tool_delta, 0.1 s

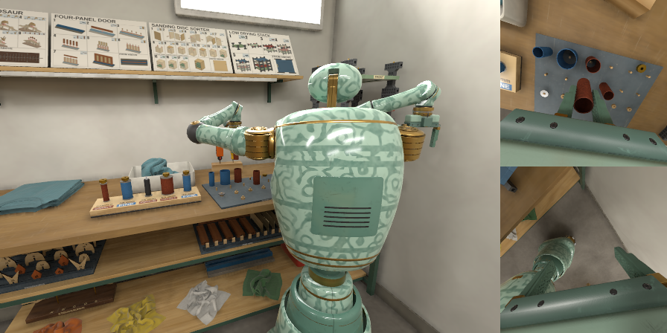R 704 178 1006, 0 100 0, 100 0 -7, 110. L -78 247 1260, 1 100 1, 90 -1 43, 28. Base. Camera 445, 0 26 97, 100 1 0

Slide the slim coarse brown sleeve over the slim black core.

R500500500500500500500 L493432500501499496495 B500500500
